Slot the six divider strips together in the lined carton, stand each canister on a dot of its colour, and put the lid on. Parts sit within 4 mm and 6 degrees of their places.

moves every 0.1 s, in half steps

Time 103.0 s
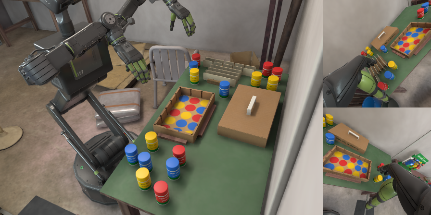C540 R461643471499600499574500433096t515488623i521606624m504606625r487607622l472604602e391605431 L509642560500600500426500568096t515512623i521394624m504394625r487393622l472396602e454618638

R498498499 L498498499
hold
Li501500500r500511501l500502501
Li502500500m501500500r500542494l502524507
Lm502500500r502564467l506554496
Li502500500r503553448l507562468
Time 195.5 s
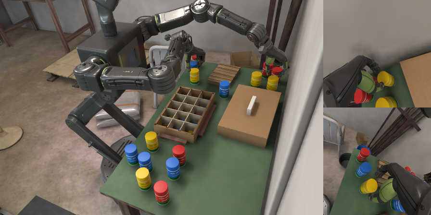C540 R523681536500600500572500569059t515510624i524584625m506584625r490541566l479539559e486634445 L614680504500600499402500519036t515479624i524428626m506428625r490460566l478461559e536620563

R495528497
R498528499
R498522501
R498514501
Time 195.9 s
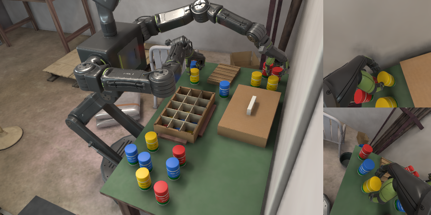C540 R523687536500600500572500569059t515510624i524584625m506584625r490541566l479539559e486638444 L614680504500600499402500519036t515479624i524428626m506428625r490460566l478461559e536620563

R496506499
R498502499
hold
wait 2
Rt500505500i500495500m500495500
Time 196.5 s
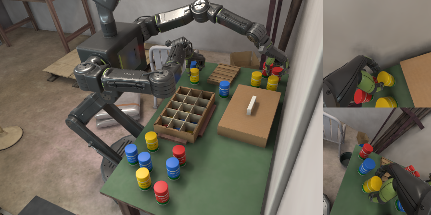C540 R523688536500600500572500569059t515510624i524584625m506584625r490541566l479539559e486639444 L614680504500600499402500519036t515479624i524428626m506428625r490460566l478461559e536620563

hold
Rt500505500i500495500m500495500
Rt500504500i500495500m500495500
Rt500504500i500495500m500495500
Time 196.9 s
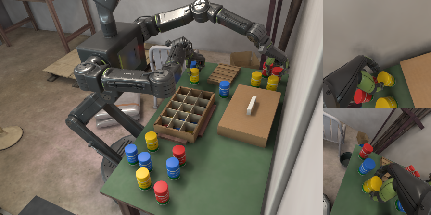C540 R523688536500600500572500569048t515515625i524578625m506578625r490541566l479539559e486639444 L614680504500600499402500519036t515479624i524428626m506428625r490460566l478461559e536620563

Rt500504500i500495500m500495500
Rt500504500i500495500m500495500
Rt500501500i500499500m500499500
Rt500507499i500497500m500497499r500500499l500500499
Rt501514497i499495499m500494498r500500497l500500497
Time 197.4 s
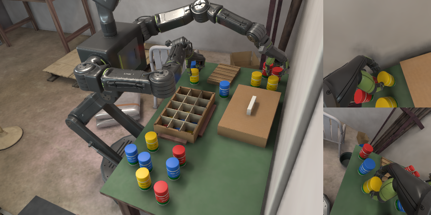C540 R523688536500600500572500569042t515517625i524574626m506574626r490541565l479539559e486639444 L614680504500600499402500519036t515479624i524428626m506428625r490460566l478461559e536620563

Rt501518496i499492498m500492497
Rt501517497r500500497
R498490499t501518496i499490498m500490497r500500497l501501498
R496480499t501518497l501501498
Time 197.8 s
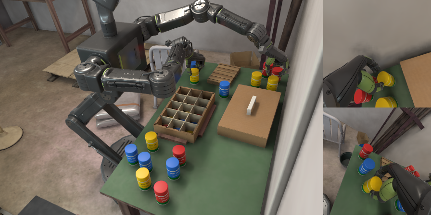C540 R523687536500600500572500569040t515519624i524574625m506574625r490540561l479540556e486638444 L614680504500600499402500519036t515479624i524428626m506428625r490460566l478461559e536620563

R495464497r500500497l501501498
R493448491i499491499m500491498l500500498e496466495
R487436477r500501497l500500498
R475434457
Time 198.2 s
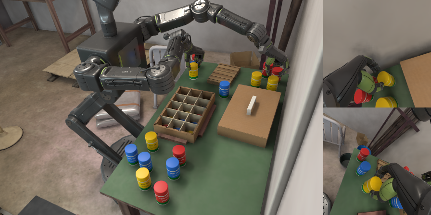C540 R522678534500600500572500569040t515519624i524574625m506574625r490541559l479540553e485632442 L614680504500600499402500519036t515479624i524428626m506428625r490460566l478461559e536620563

R464442433r500501498l500501498
R457458415
R452476406r500501498
R449488402e439500411
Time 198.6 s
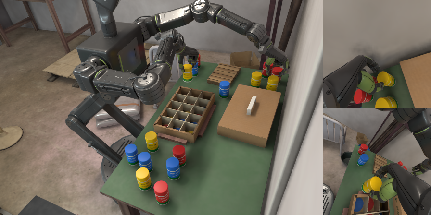C540 R512669514500600500572499569040t515519624i524574626m506574625r490542557l478541552e476629425 L613680503500600499402500519036t515479624i524428626m506428625r490460566l478461559e536620563

R452498406e435506417
R454500413e433512428
R460502426e437512439
R468504438
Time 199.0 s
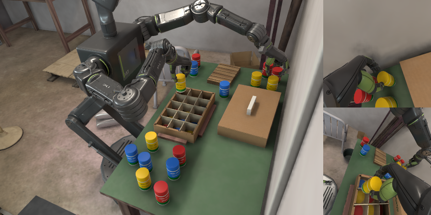C540 R503669496500600500572500569040t515519624i524574626m506574625r490542556l478541551e461631409 L613680503500600499402500519036t515479624i524428626m506428625r490460566l478461559e536620563

R477506455
R484510471
R492510486
R496510495
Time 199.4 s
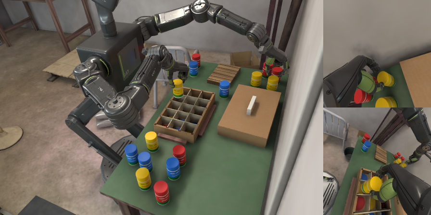C540 R500672490500600500572500569040t515519624i524574626m506574625r490542556l478541551e454633403 L613680503500600499402500519036t515479624i524428626m506428625r490460566l478461559e536620563

R498506499
hold
R498498501
hold
hold
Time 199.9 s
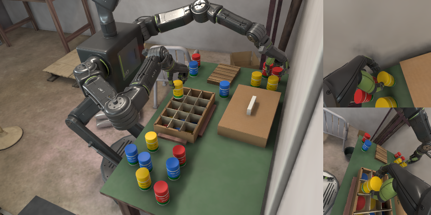C540 R500673490500600500572500569040t515519624i524574626m506574625r490542556l478541551e454634403 L613680503500600499402500519036t515479624i524428626m506428625r490460566l478461559e536620563

hold
hold
R499498502
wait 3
R500502500 Lt500511500i500488500m500488500
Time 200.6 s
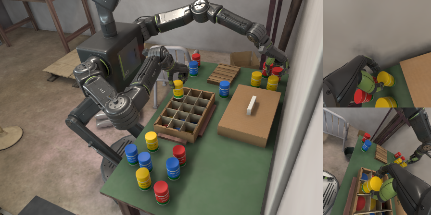C540 R500673490500600500572500569040t515519624i524574626m506574625r490542556l478541551e455634403 L613680503500600499402500519036t515479624i524428626m506428625r490460566l478461559e536620563

R501510502502502499500
R501520502
R498528501 Lm500497500
R498534501
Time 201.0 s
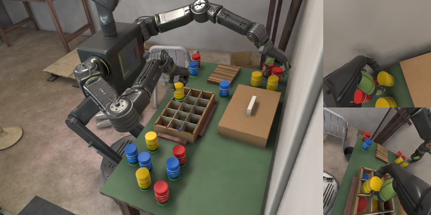C540 R501677491500600501573499569040t515519624i524574626m506574625r490542556l478541551e455637403 L614680503500600499402500519058t515490624i524416626m506416625r490460566l478461559e536620563

R498540501
R498536499
R498528499
R498516501 L496508499
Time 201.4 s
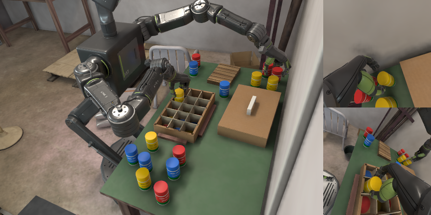C540 R501685491500600501573499569040t515519624i524574626m506574625r490542556l478541551e454643403 L613680503500600499402500519059t515490624i524416625m506416625r490460566l478461559e536620563

R498508501 L493518498
L494526500
L496526501
L498522501
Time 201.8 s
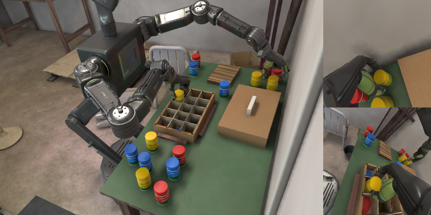C540 R501687491500600501573499569040t515519624i524574626m506574625r490542556l478541551e454643403 L613685503500600499402500519059t515490624i524416625m506416625r490460566l478461559e536623563

L498512501
L498506499e503512497
Le504514499
hold
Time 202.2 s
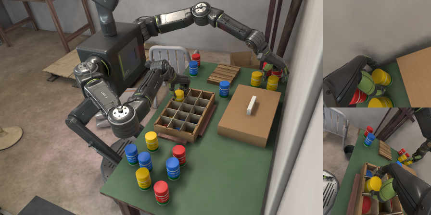C540 R501687491500600501573499569040t515519624i524574626m506574625r490542556l478541551e454643403 L613688503500600499402500519059t515490624i524416625m506416625r490460566l478461559e537625564

hold
hold
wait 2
L496496499
hold
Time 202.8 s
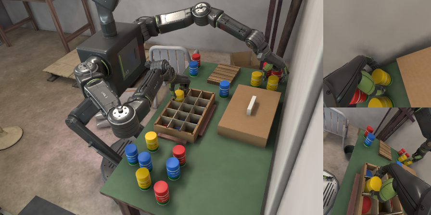C540 R501687491500600501573499569040t515519624i524574626m506574625r490542556l478541551e454643403 L613688503500600499402500519059t515490624i524416625m506416625r490460566l478461559e537625564

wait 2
R498500501t501509499i499495499m500495499 Lt500494500i500505500m500505500
Rt500501500i500499500m500499500
Rt500498500i500502500m500502500 Li500505500m500505500
Rt500496500i500505500m500504500 Lt500496500i500505500m500505500
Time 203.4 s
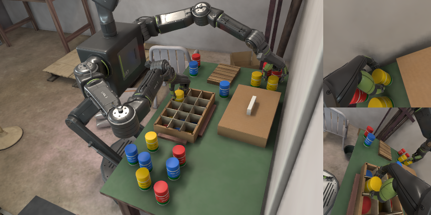C540 R501687491500600501573499569043t515517625i524575626m506574626r490542556l478541551e454643403 L613688503500600499402500519049t515485624i524421626m506421625r490460566l478461559e537625564

Rt500493500i500508500m500509500r500499502l500499502 Lt500496500i500505500m500505500
Rr500497503 Li500505500m500505500
Rt500497500m500504500r500499506l500499505 Lt500496500i500506500m500500501
Ri500501500r500499504 Li500502500m500501500
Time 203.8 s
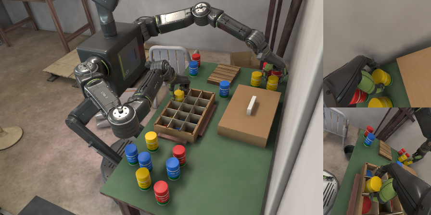C540 R501687491500600501573499569057t515511625i524582626m506583626r490540559l478540554e454644403 L613688503500600499402500519043t515483625i524425626m506425626r490460566l478461559e537625564

Rr500500503 Lt501489498i499504499m500504498r500500498l501499498
Rr500500502l500500502 Lt502483496i499507498m500508497r500500497
R498492501r500500502 L496492499t502483497i499508498l501499497
R498482501r500500502l500500502 L498480499t502483497i499510498m500509498r500500497
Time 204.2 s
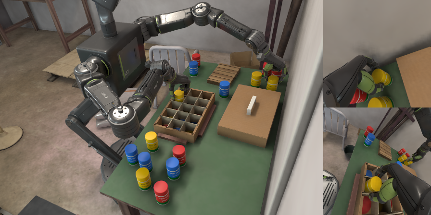C540 R501687491500600501573499569056t515511625i524582626m506582626r490540563l478540557e454643403 L613688503500600499402500519041t515481624i524425625m506425625r490460563l479460557e537625564

R492470494r500500502 L498462501500500500500r500500497l500500498
R485462484r500500502l501500501e482472487 L498446501l500500498
R475464463499504498500l501499501 L482438497500504500500r500500497l500500498
R463472444500506500500 L459440487500510500500
